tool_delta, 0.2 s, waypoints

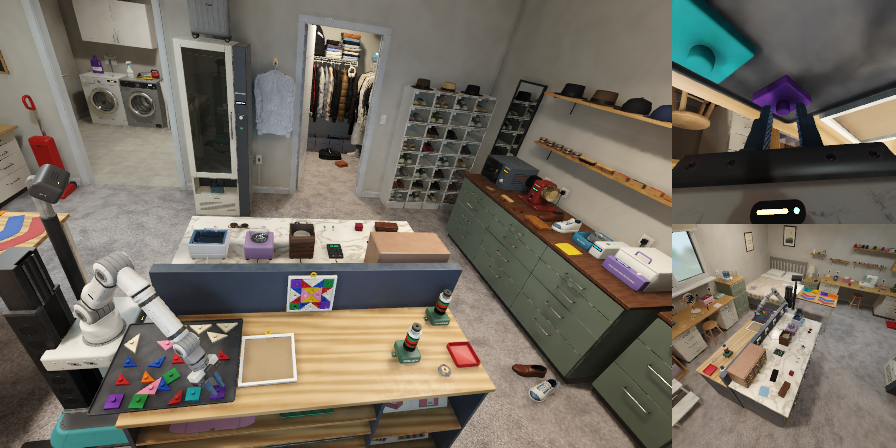R -307 1221 670, 51 83 -22, 40 0 92, 26. Base. Camera 1255, 7 53 85, 99 -13 0

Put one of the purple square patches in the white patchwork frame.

R498500497501501501474 B500500500
